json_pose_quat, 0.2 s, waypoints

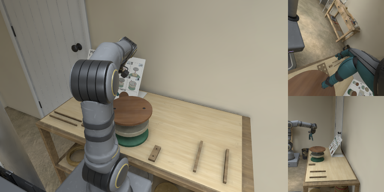R 333 180 285, 7 -5 -100, -45 89 -8, 81, tips 13 -8 104, 20 87 105, 5 87 106. Base. Camera -190 -218 701, 77 33 -55, 41 -91 2
{"arm": {"position": [0.333, 0.180, 0.285], "rotation": [0.028, -0.231, 0.972, -0.033], "gripper": 0.081, "thumb": [0.013, -0.008, 0.104], "index": [0.020, 0.087, 0.105], "middle": [0.005, 0.087, 0.106]}, "base": [0.000, 0.000, 0.000]}

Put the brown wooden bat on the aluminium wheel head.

{"arm": {"position": [0.290, 0.151, 0.295], "rotation": [0.024, -0.231, 0.972, -0.034], "thumb": [0.013, -0.011, 0.103], "index": [0.020, 0.089, 0.105], "middle": [0.005, 0.090, 0.105]}}
